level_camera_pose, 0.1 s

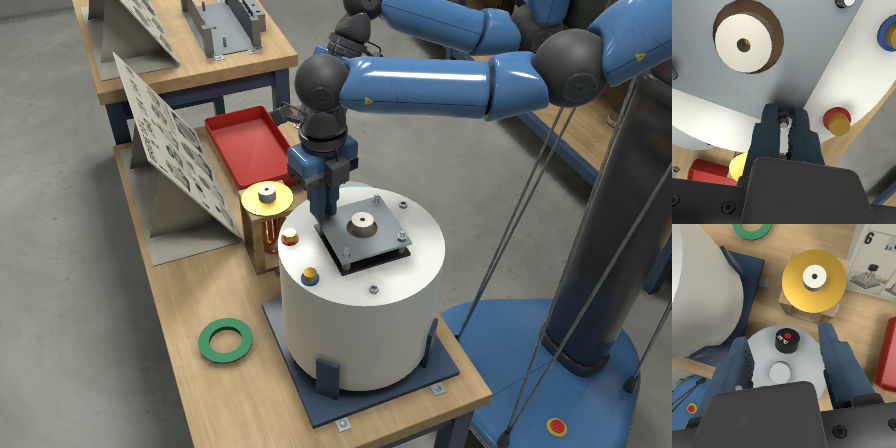R -25 678 981, -36 85 -39, -74 0 67, 56. L -13 681 747, 0 100 0, -82 0 -58, 12. Base. Camera 1691, 1 69 72, 100 -1 0
R494669495464585461426500567056 L497670437500600500418500442012 B500500500

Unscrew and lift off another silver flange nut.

L497670437500600500456501410000
